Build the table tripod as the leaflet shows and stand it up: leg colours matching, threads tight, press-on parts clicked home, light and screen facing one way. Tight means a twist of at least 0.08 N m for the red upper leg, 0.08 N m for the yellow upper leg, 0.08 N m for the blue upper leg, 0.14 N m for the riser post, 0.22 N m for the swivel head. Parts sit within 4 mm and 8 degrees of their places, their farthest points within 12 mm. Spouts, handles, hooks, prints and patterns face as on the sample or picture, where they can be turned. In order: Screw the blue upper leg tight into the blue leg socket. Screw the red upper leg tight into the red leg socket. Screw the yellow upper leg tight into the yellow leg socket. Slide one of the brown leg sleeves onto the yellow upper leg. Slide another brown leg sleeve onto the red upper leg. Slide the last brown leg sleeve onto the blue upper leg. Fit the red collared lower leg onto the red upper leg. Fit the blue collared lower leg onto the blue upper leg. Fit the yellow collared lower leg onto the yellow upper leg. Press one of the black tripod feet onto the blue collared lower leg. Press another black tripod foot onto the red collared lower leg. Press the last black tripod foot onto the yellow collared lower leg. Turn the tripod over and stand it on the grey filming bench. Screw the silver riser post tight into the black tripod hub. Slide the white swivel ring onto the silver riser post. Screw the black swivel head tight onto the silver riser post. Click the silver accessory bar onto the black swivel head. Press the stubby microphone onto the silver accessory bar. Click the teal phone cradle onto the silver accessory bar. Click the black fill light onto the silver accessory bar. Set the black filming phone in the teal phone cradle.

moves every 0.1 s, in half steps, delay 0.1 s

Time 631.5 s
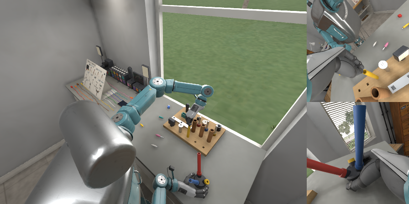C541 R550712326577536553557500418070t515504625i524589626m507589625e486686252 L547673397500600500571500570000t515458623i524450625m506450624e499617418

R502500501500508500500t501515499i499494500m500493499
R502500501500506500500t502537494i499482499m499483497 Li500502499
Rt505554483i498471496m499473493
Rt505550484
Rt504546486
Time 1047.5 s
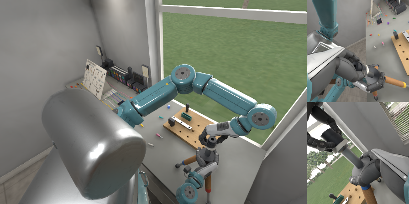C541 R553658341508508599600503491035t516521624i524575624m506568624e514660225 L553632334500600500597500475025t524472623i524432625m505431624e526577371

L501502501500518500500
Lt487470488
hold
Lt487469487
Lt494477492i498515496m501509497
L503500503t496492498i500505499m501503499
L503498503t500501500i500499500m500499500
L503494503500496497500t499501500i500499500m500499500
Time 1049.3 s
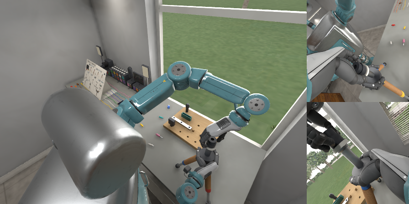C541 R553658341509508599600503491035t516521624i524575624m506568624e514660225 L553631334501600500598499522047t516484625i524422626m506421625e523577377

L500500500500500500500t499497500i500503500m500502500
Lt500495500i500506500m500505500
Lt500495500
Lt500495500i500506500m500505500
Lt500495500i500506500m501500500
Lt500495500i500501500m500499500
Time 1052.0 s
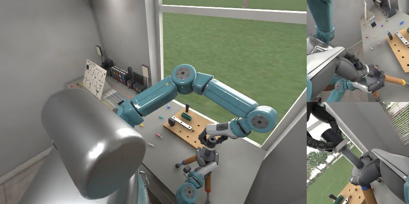C541 R553658341509508599600503491035t516521624i524575624m506568624e514660225 L553632333500600500593500464024t526470623i525430625m504431624e527577370

Li495525491
Lt492468485i495519494m502514494
Lt495489497i498506499m501505499
Lt501501500i500499500m501500500
Lt500502500i501499500m500499500
Lt499502500i501498500m500498500
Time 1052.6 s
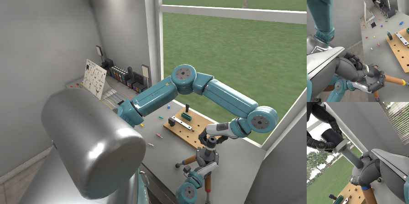C541 R553658341509508599600503491035t516521624i524575624m506568624e514660225 L553632334500600500593500464026t527471623i526430626m504430624e527577369

Lt499502500i500498500m500497500
Lt497507501i500495500m501493501
Lt492515501i498490500m502485501
Lt491513501i498493500m502483501
Lt493508500m502493500
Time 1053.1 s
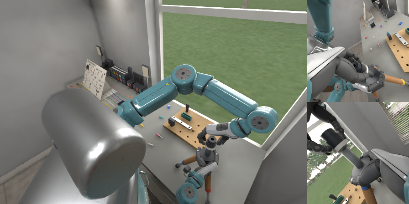C541 R553658341509508599600503491035t516521624i524575624m506568624e514660225 L553632334500600501593500463047t522482624i526421626m505419625e527577369

Lt496502500i499499500m501502500
Lt497500500i499500500m500506500
Lt498500500
Lm500502500
hold
L500496500
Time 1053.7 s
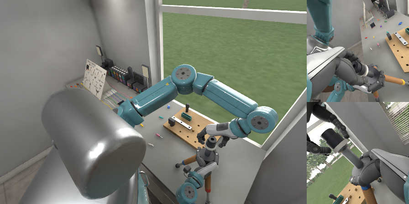C541 R553658341509508599600503491035t516521624i524575624m506568624e514660225 L553632334500600500593500463052t515487624i524420626m506419625e527577369

L500488500
L500476500e492478494
L500466500499498499500e489468491
L499458501494490497500e484472504
Rt498514497i499489499m500496499 L497454503490478496500t500497500i500503500m500502500e479476518
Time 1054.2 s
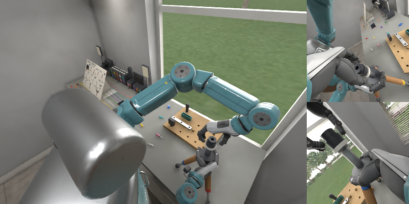C541 R553658341509508599600503491035t516521624i524575624m506568624e514660225 L553628334501600500593500463052t515487624i524420626m506419625e525573369

L493454504482464493500t500495500i500505500m500505500e473480538
L491458506476452490500i500505500e464488558
L489466511469438488500t500496500i500505500m500505500e451496579
Rt498515497m500495498 L488476514463428491500t500496500m500502500e438508594
L491484520460422494500t501484497i499509498m500507498e432528602
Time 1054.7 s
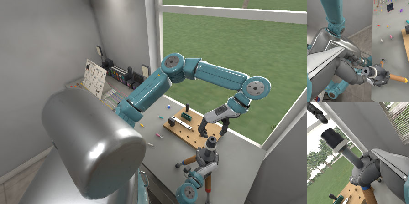C541 R553658341509508599600503491035t516521623i524575625m507568624e514660225 L552616334512598484599488501042t516482624i524425626m506424625e516569381

L493490524459420498500t500499500i500501500m500501500e428550604
Ri499489498 L498494530458420505500i500498500e427576599
L502500537456420509500t499507501e422580587
L506508544456422515500e414574572
L509512550456422521500e413566557
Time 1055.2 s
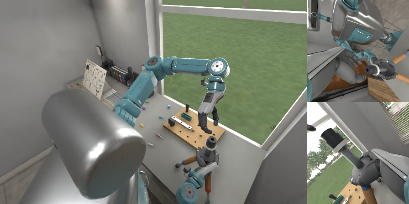C541 R553658341509508599600503491034t516522623i524574624m507568624e514660225 L551613340530589466576499565035t516478624i524428625m506427625e497583407

L515518555457424528500
L516522560459426532500
L517530567460426536500
L520536572463428539500
L523542578465428542500
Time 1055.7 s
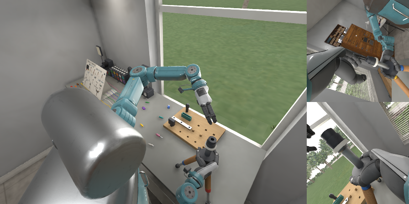C541 R553658341509508599600503491033t516522623i524573624m507568624e514660225 L555618356538582457502546589038t515480624i524427625m506427625e474600418

L524546580467430546500
L522552582471432548500
L521558585477432551500
L520562587481434552500e477516497
L517566587485436551500
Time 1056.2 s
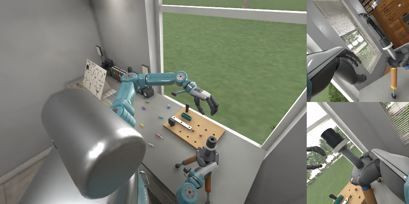C541 R553658341509508599600503491033t516522623i524573624m507568624e514660225 L561631378530585456431551551038t515480624i524427625m506427625e461609420

L513570585491438548500
L507574582497440548500
L502576579501444547500
L496580576505446542500
L488582571512448538500
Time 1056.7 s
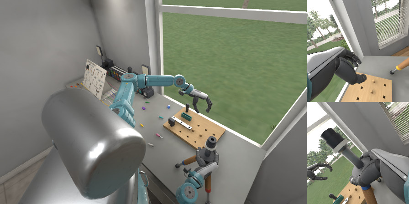C541 R553658341509508599600503491033t516522623i524573624m507568624e514660225 L563651401513592462401514498038t515480624i524427625m506427625e461609420

L479586565517450534500
L471586559519452529500
L463588553521456521500
L454586545522460514500
L447584537525464509500
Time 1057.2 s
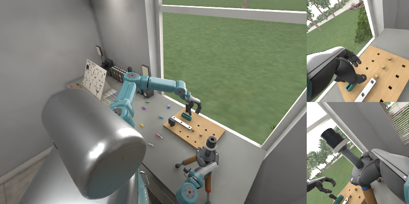C541 R553658341509508599600503491033t516522623i524573624m507568624e514660225 L556674419500598478412490454038t515480624i524427625m506427625e463608420

L447578529524470505500
L452572522520476500500
L462560515516482499500
L473546510511488497500
L484530504
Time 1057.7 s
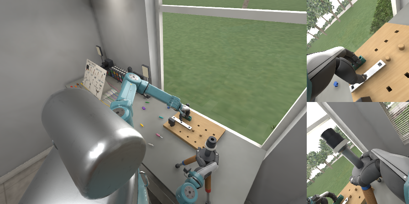C541 R553658341509508599600503491033t516522623i524573624m507568624e514660225 L543694427499600497427498432038t515480624i524427625m506427625e462609420

L493518501503496500500
L499508501
hold
hold
hold
L500506500
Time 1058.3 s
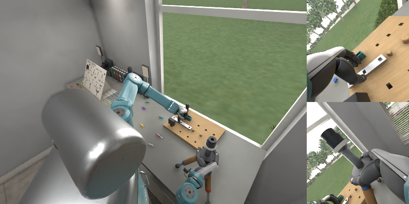C541 R553658341509508599600503491033t516522623i524573624m507567624e514660225 L541699427500600500430500429038t515480624i524427625m506427625e463610420

L499512499500502500500
L499520499
L499524499t500497500i500502500m500502500
L500524500t500495500i500505500m500504500
L500518500499500499500m500504500
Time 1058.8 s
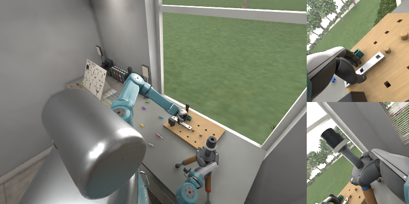C541 R553658341509508599600503491033t516522623i524573624m507567624e514660225 L540704427500600500429500430036t515478624i524428625m506428625e466610419

L500510500t500496500i500505500m500504500
L500504500t500497500i500505500m500504500
Lt500497500i500505500m500504500
Lt500497500i500505500m500504500
Lt500497500i500505500m500504500
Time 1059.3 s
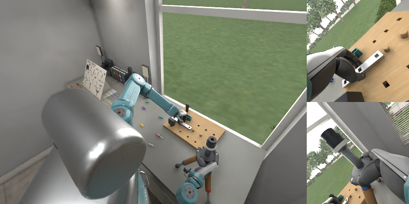C541 R553658341509508599600503491033t516522623i524573624m507567624e514660225 L540705427501600500429500430023t515473624i524435625m506434625e467610419

Lt500501500i500499500m500504500
Lt500499500i500502500m501500500
Lt501485496i499508497m500505497
L500498500t503471490i498516495m499512495
L500494500t504463483i497520492m499517492
L500482500
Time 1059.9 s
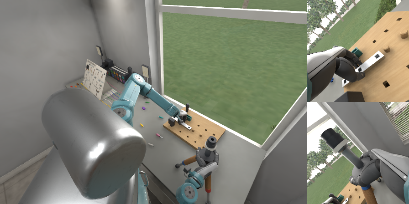C541 R553658341509508599600503491033t516522623i524573624m507567624e514660225 L540705427500600500429500430018t515471624i524438625m506437625e467610419

L500472500i496520492m499517492
L500464500
L500464500t505465484m498518492
L500470500
L500480500
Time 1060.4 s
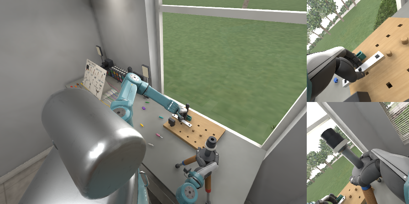C541 R553658341509508599600503491033t516522623i524573624m507567624e514660225 L540697427501600500429500430017t515470624i524438625m507437625e462609420

Rt497515498i499491500m499494498 Lt505464484i496521492m498518492
Lt506468485m498522489
hold
Lt506471486i496521491m498523487
Rt498513498i499491499m500496499
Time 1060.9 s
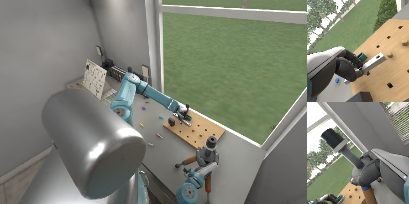C541 R553657341509508599600503491035t515521623i524575625m506567624e514660225 L540696427501600500429500430011t514464622i524440626m510436627e461609420

hold
hold
hold
hold
L501500499504500499500
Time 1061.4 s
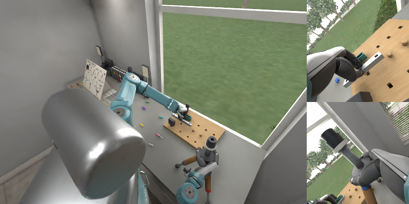C541 R553657341509508599600503491035t515521623i523575625m506568624e514660225 L540696427501600500429500430011t514464622i522439626m506436626e461609420

L501502499506498497500
L499506499509494494500
L497508497513490493500
L499508496516490490500
L500510494517490489500
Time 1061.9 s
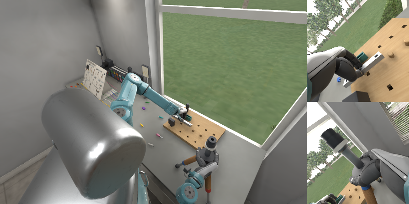C541 R553657341509508599600503491035t515521623i523575625m506568624e514660225 L540697427505600508433509426011t514464622i522439626m506436626e462609420

L499512496517490489500t507471487m499523486
L500512494516488490500
L500510494516490490500
L500508494514492492500
L499506496510494493500
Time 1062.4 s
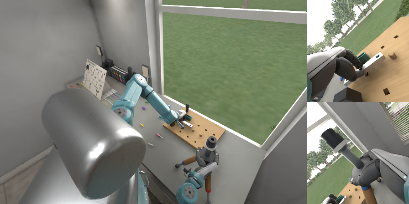C541 R553657341509508599600503491035t515521623i523575625m506568624e514660225 L540700426513596524442527423012t515465623i522440626m508436626e470611419

L500504497507496496500m497524485
hold
L500502500
Lt504469486m501521488
hold
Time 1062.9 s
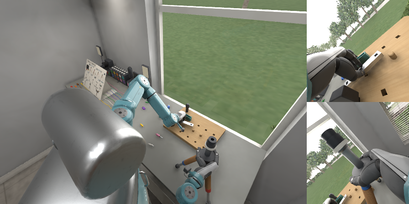C541 R553657341509508599600503491035t515521623i523575625m506568624e514660225 L540700426515595529445532423012t518466623i521440626m503439625e473612418

hold
L499500501t498468486m505516491
L497500503
L497500503t496469486m504517490
L497500503m502520488
